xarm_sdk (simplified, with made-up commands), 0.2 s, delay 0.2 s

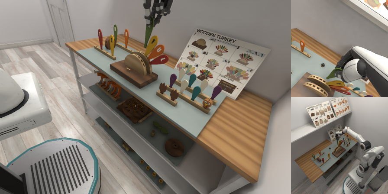R 698 -24 1167, 4 13 -99, 98 17 6, 1, tips 22 56 177, 31 78 178, 5 78 179, -14 57 94, -31 56 85. Base. Camera 219 -557 1297, 54 54 -65, 77 -62 12
arm.set_servo_cartesian([697.5, -24.2, 1166.6, 176.6, -6.9, 100.5])
arm.set_gripper_position(3)
arm.move_thumb(22.2, 56.2, 177.2)
arm.move_index(31.3, 78.4, 178.1)
arm.move_middle(5.0, 77.5, 178.9)
arm.move_ring(-14.0, 57.2, 94.0)
arm.move_little(-30.6, 55.7, 84.9)
base.move(0.0, 0.0, 0.0)

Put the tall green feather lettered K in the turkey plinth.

arm.set_servo_cartesian([687.3, -21.4, 1143.8, 177.0, -6.7, 101.3])
arm.move_thumb(22.3, 72.5, 171.9)
arm.move_index(30.2, 68.4, 174.3)
arm.move_middle(5.8, 71.5, 176.4)
arm.move_ring(-14.1, 57.3, 94.2)
arm.move_little(-30.4, 55.7, 85.0)
